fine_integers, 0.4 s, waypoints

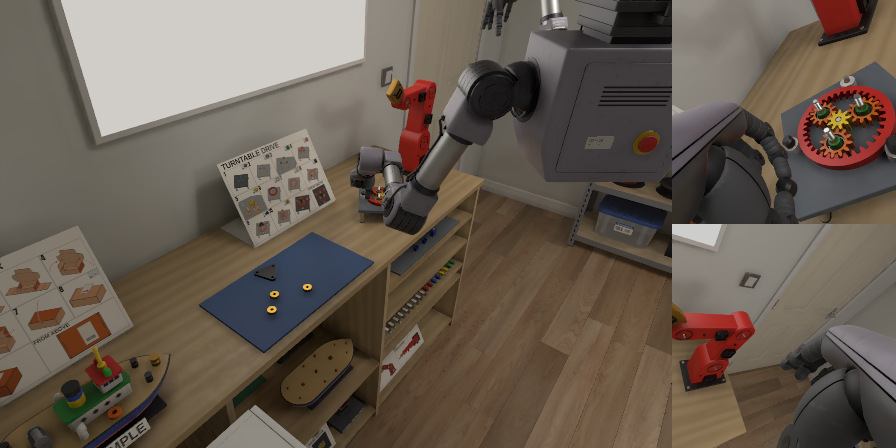R 622 38 644, 0 0 -100, 100 0 0, 96, tips 15 -12 123, 26 105 124, 5 106 125, -16 106 122, -40 102 103. L 502 419 118, 4 -2 -100, -99 -13 -4, 3, tips 15 -33 108, 22 -57 109, 5 -45 63, -12 -43 56, -28 -41 51. Base. Camera -870 538 891, 84 -1 -54, -1 -100 0
62163,3840,64443,22212,22209,0,9600,1502,-1204,12307,2592,10541,12444,500,10632,12533,-1610,10618,12174,-3972,10202,10319,50236,41879,11838,-23554,20591,-666,329,1481,-3272,10760,2178,-5702,10925,500,-4500,6253,-1177,-4290,5610,-2782,-4053,5119,0,0,0

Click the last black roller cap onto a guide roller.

62168,3817,64452,22217,22214,7,9600,1499,-1201,12307,2591,10539,12445,500,10631,12533,-1610,10615,12175,-3972,10200,10320,59692,34804,11987,-19407,24314,-746,0,1708,-4011,10451,2078,-4920,10464,500,-4502,6244,-1169,-4298,5612,-2763,-4063,5121,18,-20,0
